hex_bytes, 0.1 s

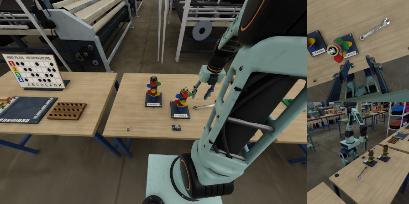R 277 459 414, 0 100 0, 99 0 -13, 61. Base. Camera 1542, 0 78 62, 100 0 0

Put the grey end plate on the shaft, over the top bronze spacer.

7CC9398888057F982D7CB800800800
